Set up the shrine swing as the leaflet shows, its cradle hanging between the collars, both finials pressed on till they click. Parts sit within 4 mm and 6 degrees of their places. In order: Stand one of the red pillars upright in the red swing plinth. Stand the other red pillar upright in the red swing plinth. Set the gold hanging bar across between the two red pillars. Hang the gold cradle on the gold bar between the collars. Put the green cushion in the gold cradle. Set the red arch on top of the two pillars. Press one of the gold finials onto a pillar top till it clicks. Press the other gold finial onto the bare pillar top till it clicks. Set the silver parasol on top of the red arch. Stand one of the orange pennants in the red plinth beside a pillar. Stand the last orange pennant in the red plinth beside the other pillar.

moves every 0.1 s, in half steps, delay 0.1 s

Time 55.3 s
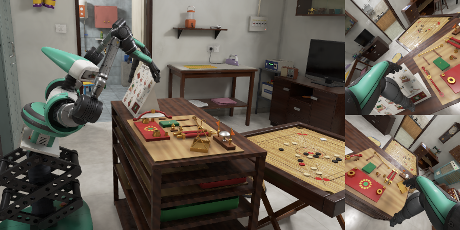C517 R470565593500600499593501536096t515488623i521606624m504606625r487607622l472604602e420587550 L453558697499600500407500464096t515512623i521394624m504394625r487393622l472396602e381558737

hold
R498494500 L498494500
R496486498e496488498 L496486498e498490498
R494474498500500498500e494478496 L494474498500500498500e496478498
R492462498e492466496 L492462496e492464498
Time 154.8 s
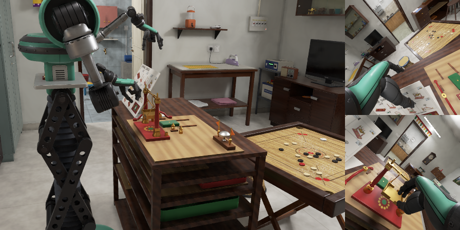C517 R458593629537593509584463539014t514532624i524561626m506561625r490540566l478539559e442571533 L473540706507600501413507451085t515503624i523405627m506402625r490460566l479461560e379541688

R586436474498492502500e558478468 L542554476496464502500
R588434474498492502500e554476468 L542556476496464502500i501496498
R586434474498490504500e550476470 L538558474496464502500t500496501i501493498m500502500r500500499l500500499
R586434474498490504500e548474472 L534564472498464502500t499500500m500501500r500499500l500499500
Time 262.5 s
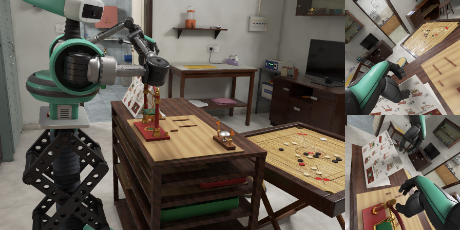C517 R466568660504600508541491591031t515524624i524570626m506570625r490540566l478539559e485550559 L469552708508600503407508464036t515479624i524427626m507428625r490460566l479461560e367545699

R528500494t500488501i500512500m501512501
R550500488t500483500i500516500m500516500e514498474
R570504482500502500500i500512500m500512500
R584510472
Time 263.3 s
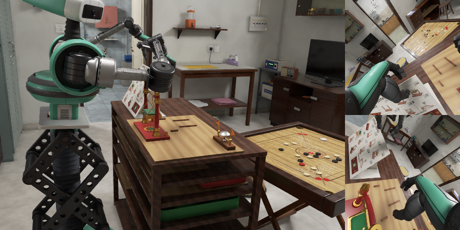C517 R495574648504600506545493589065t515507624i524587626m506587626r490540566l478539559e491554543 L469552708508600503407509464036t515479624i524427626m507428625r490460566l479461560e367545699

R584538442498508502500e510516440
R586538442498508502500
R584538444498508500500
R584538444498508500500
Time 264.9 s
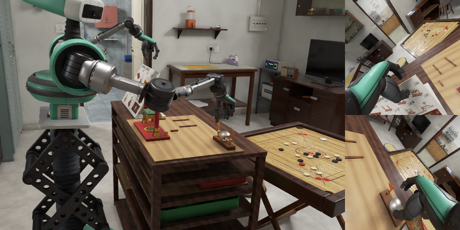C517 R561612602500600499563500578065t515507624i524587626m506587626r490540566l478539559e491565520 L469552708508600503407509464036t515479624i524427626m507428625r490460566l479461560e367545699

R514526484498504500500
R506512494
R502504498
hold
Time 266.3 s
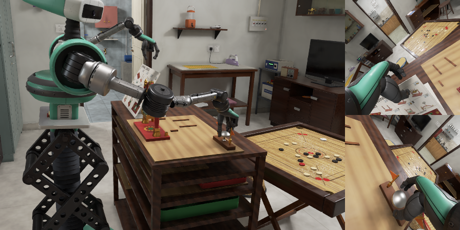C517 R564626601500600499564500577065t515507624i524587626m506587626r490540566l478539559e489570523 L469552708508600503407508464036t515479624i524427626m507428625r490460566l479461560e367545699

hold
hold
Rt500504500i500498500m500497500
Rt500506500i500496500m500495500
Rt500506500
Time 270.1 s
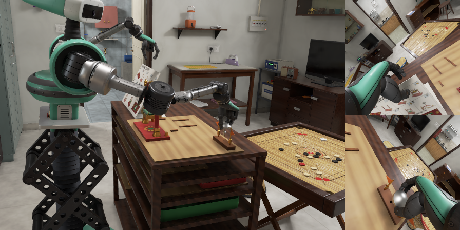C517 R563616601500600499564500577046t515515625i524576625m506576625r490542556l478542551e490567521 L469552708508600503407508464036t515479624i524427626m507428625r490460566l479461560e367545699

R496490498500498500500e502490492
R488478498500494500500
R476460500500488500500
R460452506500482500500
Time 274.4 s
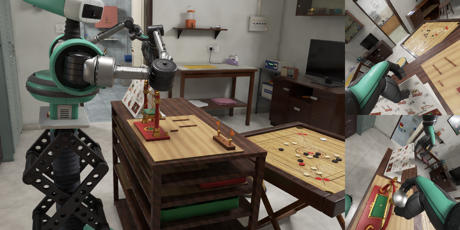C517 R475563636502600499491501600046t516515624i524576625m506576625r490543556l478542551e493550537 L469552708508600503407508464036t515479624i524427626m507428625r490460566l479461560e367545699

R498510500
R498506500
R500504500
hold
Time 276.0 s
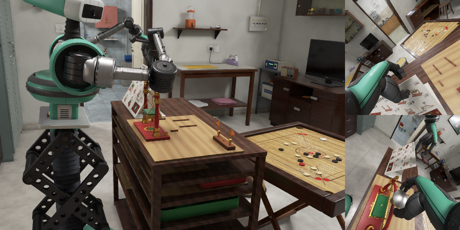C517 R475565636501600499491501600061t515508625i524584626m507584625r490541558l478541553e493551536 L469552708508600503407508464036t515479624i524427626m507428625r490460566l479461560e367545699

Rr500499503l500499504
R500496498r500500502
R500492498r500500502l500500502
R500484500r500500502
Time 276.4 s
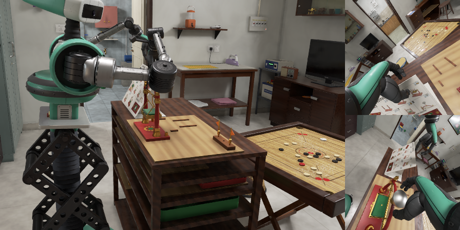C517 R475565636501600499491501600064t515507625i524586625m507586625r490541562l478540557e493550536 L469552708508600503407508464036t515479624i524427626m507428625r490460566l479461560e367545699

R498474500r500500502
R498468500r500500502l501500501
R500464500r500500502
R500466500r500500502l500500501
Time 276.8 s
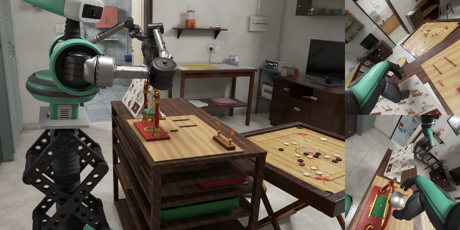C517 R475558636501600499491501600064t515507625i524586625m507586625r490541564l479540558e493547538 L469552708508600503407509464036t515479624i524427626m507428625r490460566l479461560e367545699

R500476500l500499501
R500486500500500502500
hold
hold
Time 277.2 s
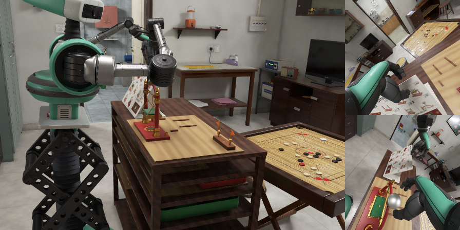C517 R475555636501600499491501600064t515507625i524586625m507586625r490540566l478539559e493545539 L469552708508600503407508464036t515479624i524427626m507428625r490460566l479461560e367545699

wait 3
R512498494500504500500t500505500i500495500m500494500
R526500488502508502500t500510500i500489500m500489500
R546506478504512504500t499511500i500488500m500488500e506508464
R564514468506516506500t499511500i500488500m500488500e506516452
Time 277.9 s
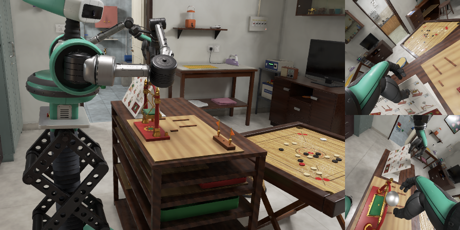C517 R480555634499600501496499600047t515515625i524576626m507576625r490540566l478539559e493546535 L468552709508600503407509464036t515479624i524427626m507428625r490460566l479461560e367545699

R578528458506520506500t500510500i500494500m500495500e504528440
R586540452504520506500t500509500i500494500m500494500e502532436
R586548450504518506500t500502499i499497499m500497499e498532436
R584552452504518506500t500505498i499494499m500493498r500500498l500501498
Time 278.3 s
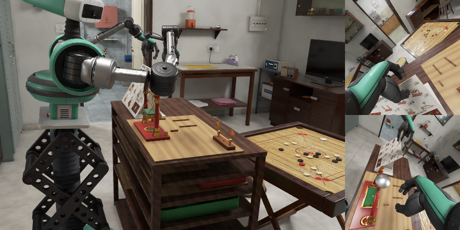C517 R498563624495600505510496599028t515525625i524568625m506568625r490540566l478539559e494553522 L469552708508600503407508464036t515479624i524427626m507428625r490460566l479461560e367545699

R584554452504518506500t500501500i500499500m500499500r500500501l501500500
R584556450504518506500t500505499i500498500m500499500r500500499l501500500
R584554450504518506500t501508499i500498500m500498500r500500498l500500498
R584554452504518504500t500499500i500501500m500501500r500500501l500500501
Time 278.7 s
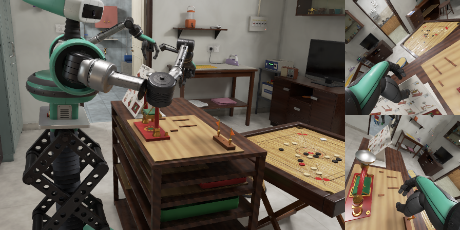C517 R516575614491599509524493597021t515529623i524565625m506566625r490540565l479539559e491559511 L469552708508600503407509464036t515479624i524427626m507428625r490460566l479461560e367545699

R584556452506518504500t500497501l500500501
R584556452506518506500r500500502
R582554450504518506500
R582552450504518504500
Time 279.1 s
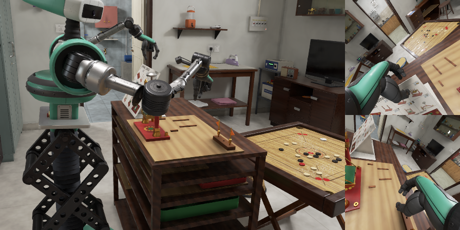C517 R534587603488598514537491592025t515527624i524567625m507567625r490540566l479539560e489564505 L469552708508600503407509464036t515479624i524427626m507428625r490460566l479461560e367545699

R584554452504518504500
R584556452504518504500e498508500
R584554452504520506500
R584550454506522506500
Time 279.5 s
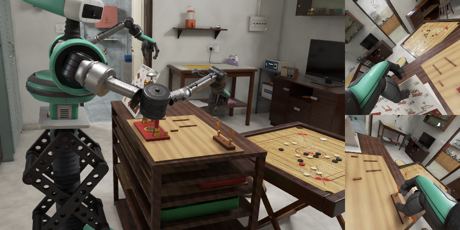C517 R552599593486597519550490586026t515527624i524567625m507567625r490540566l479539560e488566505 L469552708508600503407509464036t515479624i524427626m507428625r490460566l479461560e367545699

R578544460506522506500
R570538466504520506500
R550526478504516504500
R532514488502512502500
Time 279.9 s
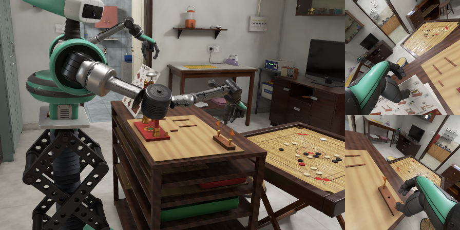C517 R567608586484595525562490578026t515527624i524567625m507567625r490540566l479539560e489568511 L469552708508600503407509464036t515479624i524427626m507428625r490460566l479461560e367545699

R516504494
hold
hold
hold
hold
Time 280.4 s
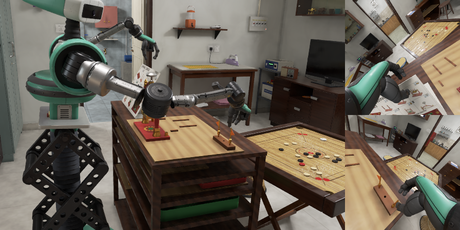C517 R569608585485595525564490576026t515527624i524567625m507567625r490540566l479539560e489567512 L469552708508600503407509464036t515479624i524427626m507428625r490460566l479461560e367545699

R498504500
R498508500502498498500
R498518502
R500528502
R498544502500498500500
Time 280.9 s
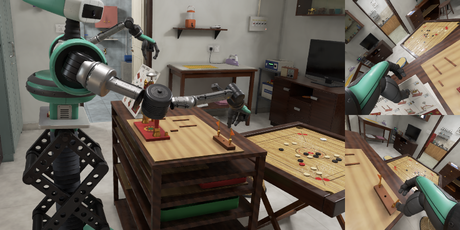C517 R569611586485595526563489577026t515527624i524567625m507567625r490540566l479539560e489569513 L469552708508600503407509464036t515479624i524427626m507428625r490460566l479461560e367545699

R498554502
R500556504
R500552504
R500542504
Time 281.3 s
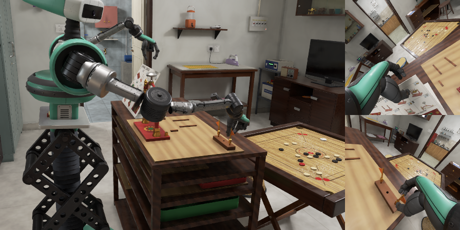C517 R568623586485595526563489577026t515527624i524567625m507567625r490540566l479539560e488573517 L469552708508600503407508464036t515479624i524427626m507428625r490460566l479461560e367545699

R500530502
R498520500
R500512498500500498500
R500504500
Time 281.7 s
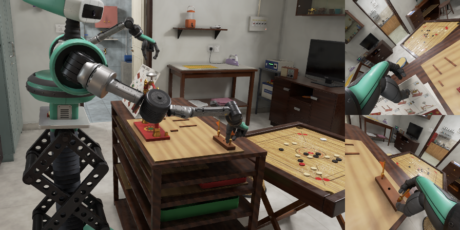C517 R568629586485595526563489577026t515527624i524567625m507567625r490540566l479539560e487574519 L469552708508600503407509464036t515479624i524427626m507428625r490460566l479461560e367545699

hold
R500498500
hold
Rt500505500i500496500m500496500
hold
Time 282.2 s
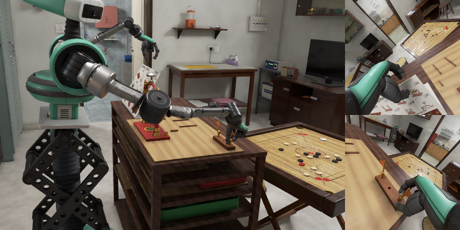C517 R568629587486595526562488577024t515527624i524567625m507567625r490540566l479539560e487574519 L469552708508600503407508464036t515479624i524427626m507428625r490460566l479461560e367545699

Rt500505500i500496500m500496500
Rt500504500i500496500m500496500
Rt500504500i500496500m500496500
Rt500504500i500496500m500496500
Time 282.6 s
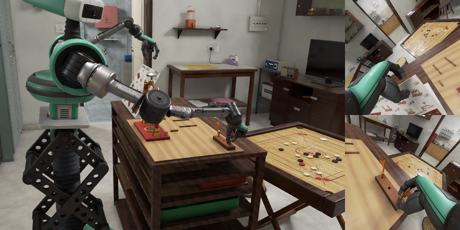C517 R568629587486595526562488577013t515533624i524561625m507561625r490540566l479539560e487574519 L469552708508600503407508464036t515479624i524427626m507428625r490460566l479461560e367545699

Rt500504500i500496500m500496500
Rt500504500i500495500m500496500
Rt499500500i500495500m500498500
Rm500501500
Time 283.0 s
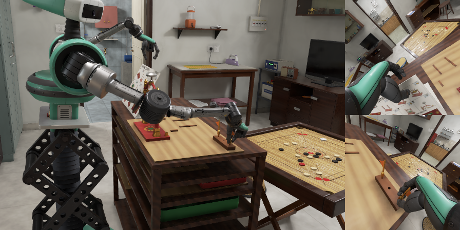C517 R568629587486595526562488577007t515535625i524557626m507558625r490540566l479539560e487574519 L469552708508600503407509464036t515479624i524427626m507428625r490460566l479461560e367545699

Rt500506498i499499499m500498499
Rt501511497i499499499m499496499r500500497l500500498
Rm499496498l501500497
Rt501508498i499497499m500495498r500500497
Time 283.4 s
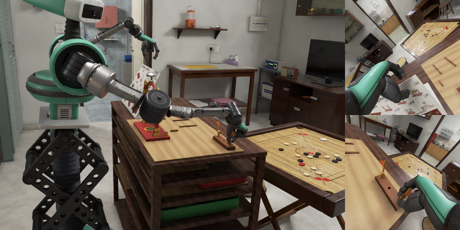C517 R568629586486595526562488577005t515537624i524557625m506558626r490540564l479539558e487574519 L469552708508600503407508464036t515479624i524427626m507428625r490460566l479461560e367545699

Ri499496499r500500497l501501497
Rm500495498r500500497
Rt501508497r500500497l500500498
Rr500500497l500500498
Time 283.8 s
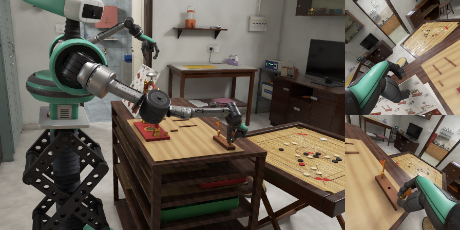C517 R568629587486595526562488577005t515537624i523556626m506558625r490540561l479540555e487574519 L469552708508600503407509464036t515479624i524427626m507428625r490460566l479461560e367545699

Rl500500498
R500498500t500509497i499496498r500501497l500501498
R500496500l500501498
R500488500m500495498
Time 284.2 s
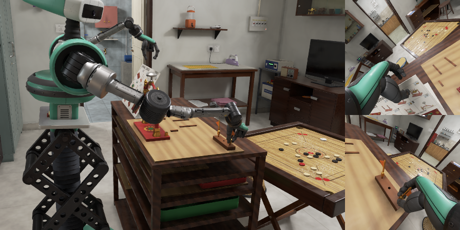C517 R568629587486595526562488577005t515537624i523556625m506558625r490541558l479540552e487574519 L469552708508600503407508464036t515479624i524427626m507428625r490460566l479461560e367545699

R500478498r499501499l500501499
R500470498t500510497l500501499
R498464500
R498466500i500495499r500501499e506484486
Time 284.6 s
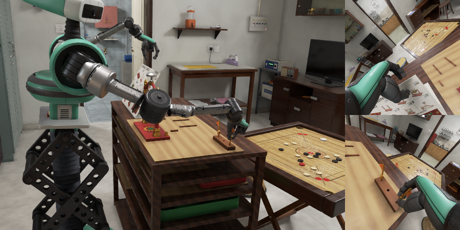C517 R568623586486595526562488577005t515537624i523557625m506558625r490542557l478542551e488573516 L469552708508600503407508464036t515479624i524427626m507428625r490460566l479461560e367545699

R500476500m500494498
R500484500r500501499
hold
hold
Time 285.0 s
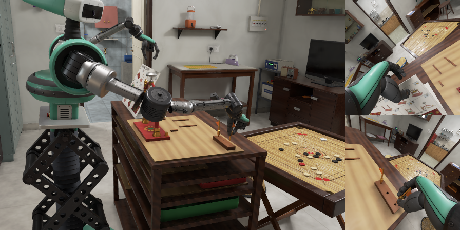C517 R568619586486595526563488577005t515537624i524556625m507557625r490543556l478542551e488571515 L469552708508600503407508464036t515479624i524427626m507428625r490460566l479461560e367545699

hold
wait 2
R490498504
R476498506
R456498510
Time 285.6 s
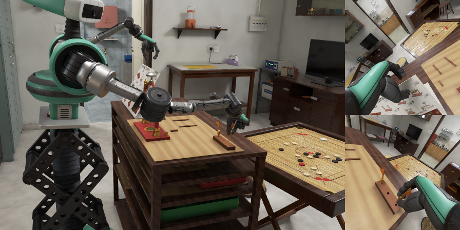C517 R566619587486595526563488577005t515537624i524556625m507557625r490543556l478542551e487572512 L469552708508600503407508464036t515479624i524427626m507428625r490460566l479461560e367545699

R438496516498498498500
R420496522
R410496526
R406496526498498500500
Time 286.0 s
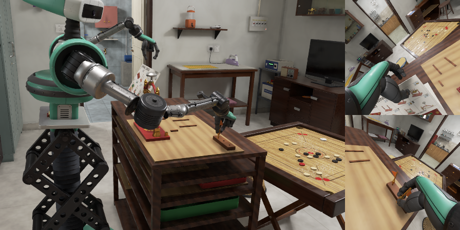C517 R550618591487596525562488578005t515537624i524556625m507557625r490543556l478542551e483575501 L469552708508600503407508464036t515479624i524427626m507428625r490460566l479461560e367545699

R404496526496498498500
R404496528
R404496528498498500500e488498472
R406496526498498500500
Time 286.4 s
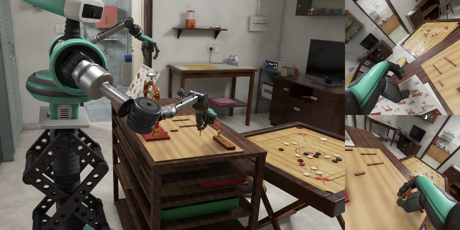C517 R530618597488597523561489578005t515537624i524556625m507557625r490543556l478542551e479575493 L469552708508600503407508464036t515479624i524427626m507428625r490460566l479461560e367545699

R408494526498498498500
R406496526
R406496526498498500500
R416496522496498500500
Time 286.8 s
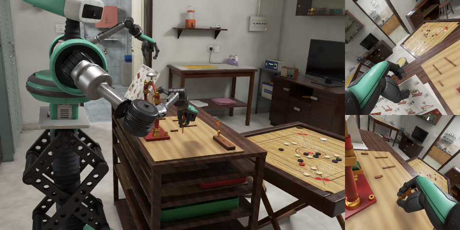C517 R510617602490597521560489579005t515537624i524556625m507557625r490543556l478542551e477577491 L469552708508600503407509464036t515479624i524427626m507428625r490460566l479461560e367545699

R428496520
R450496514
R468498510
R484500504
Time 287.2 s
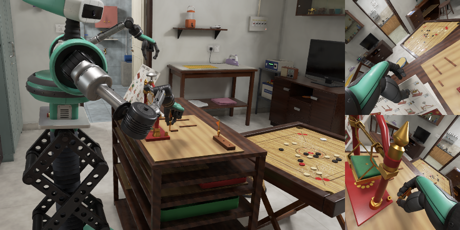C517 R498616606490597520560490579005t515537624i524556625m507557625r490543556l478542551e476579492 L469552708508600503407509464036t515479624i524427626m507428625r490460566l479461560e367545699

hold
hold
hold
R502498500500500498500
hold
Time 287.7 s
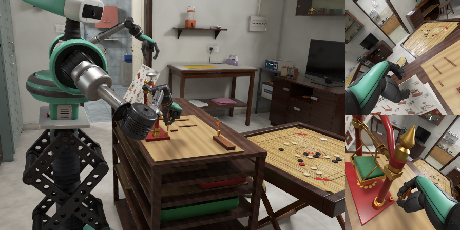C517 R498616606490597520560490579005t515537624i524556625m507557625r490543556l478542551e476580492 L469552708508600503407508464036t515479624i524427626m507428625r490460566l479461560e367545699

hold
hold
R498502504
R496502508
R494504514498502500500
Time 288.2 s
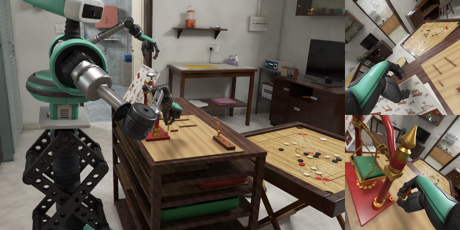C517 R497616607490597520560489579005t515537624i524556625m507557625r490543556l478542551e476580493 L469552708508600503407508464036t515479624i524427626m507428625r490460566l479461560e367545699

R492504518t501510497i498496498m499494497
R492506520500502498500
R494508518
R496510512
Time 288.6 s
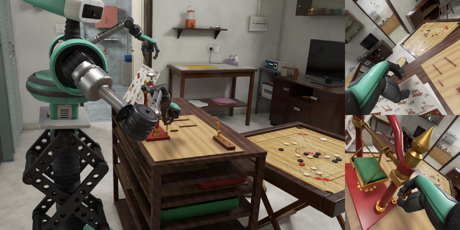C517 R496618611491598520561490579005t516537624i523556625m506557625r490543556l478542551e477583497 L469552708508600503407508464036t515479624i524427626m507428625r490460566l479461560e367545699

R498512506500502500500
R498512502
R498510500
R500506500
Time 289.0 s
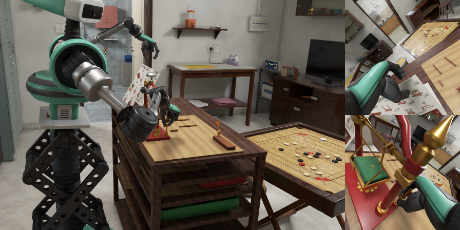C517 R495620611491598520562490578005t516537624i523556625m506557625r490543556l478542551e476584498 L469552708508600503407509464036t515479624i524427626m507428625r490460566l479461560e367545699

hold
hold
R500500500
hold
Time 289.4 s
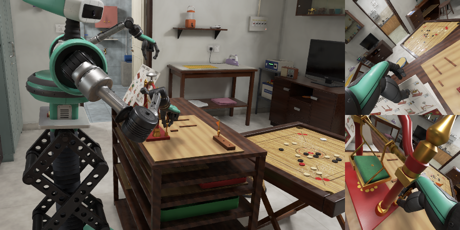C517 R496621611491598520562490578005t516537624i523556625m506557625r490543556l478542551e476584498 L469552708508600503407509464036t515479624i524427626m507428625r490460566l479461560e367545699

hold
R498502500500498498500
R498504500498498498500
R498508500496498498500
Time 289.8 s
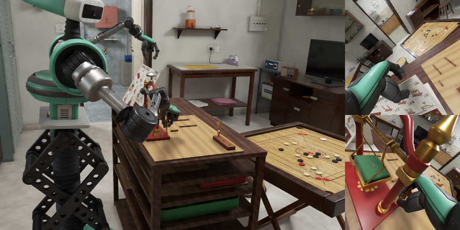C517 R495621611492598519561490579005t516537624i523556625m506557625r490543556l478542551e476584498 L469552708508600503407509464036t515479624i524427626m507428625r490460566l479461560e367545699

R498508502496496498500
R498510502494496496500
R500510502494498496500t499510497e506496508
R500510502496500498500
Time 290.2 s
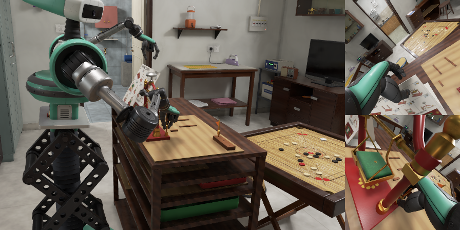C517 R495624612494599515559491580005t516537624i523556625m506557625r490543556l478542551e477584499 L469552708508600503407509464036t515479624i524427626m507428625r490460566l479461560e367545699

R500506500
R500502498502500502500
R500502496504500502500
R502502496504500502500
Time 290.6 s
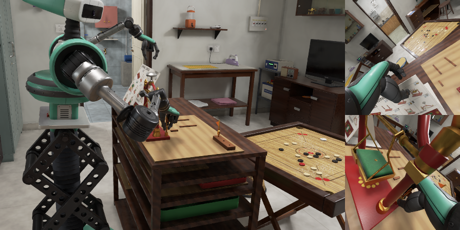C517 R495624612493598516559491580004t515537624i523556625m506557625r490543556l478542551e477584499 L468552708508600503407509464036t515479624i524427626m507428625r490460566l479461560e367545699

R500502498504500502500
hold
hold
hold
Rt500505498i500498499m500497498
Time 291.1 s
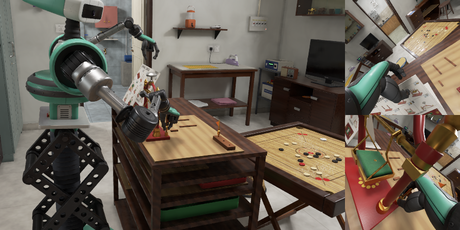C517 R495624611493598518559490580004t515537624i523556625m506557625r490543556l478542551e476584498 L468552708508600503407509464036t515479624i524427626m507428625r490460566l479461560e367545699

Rt501500500i500499500m500499500
Rt500499500i500501500m500501500
Rt500498500i500502500m500502500
Rt499498500i500503500m500503500
Rt500497500i500503500m500503500
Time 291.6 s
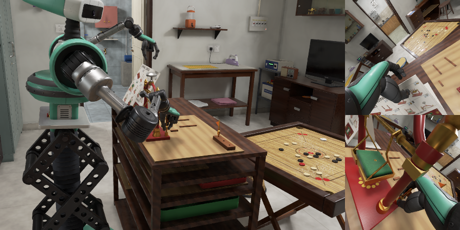C517 R495625611492598518559490580008t515535624i523558625m506559625r490543556l478542551e476584498 L468552708508600503407509464036t515479624i524427626m507428625r490460566l479461560e367545699

Rt500493500i500508500m500507500r500500503l500499503
Rr500499504
Rr500498507l501498506
hold
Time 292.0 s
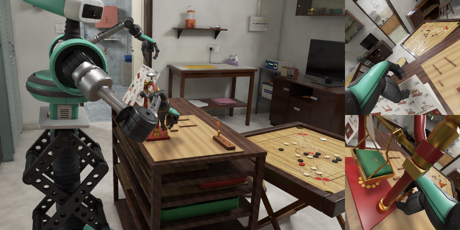C517 R495625611492598518559490580022t515528624i523565625m506565625r490542559l478541553e476584498 L469552708508600503407509464036t515479624i524427626m507428625r490460566l479461560e367545699

R500496500r500500504l500500503
R500492500r500500502l500500502
R500482500r500500502l500500502
R500470500
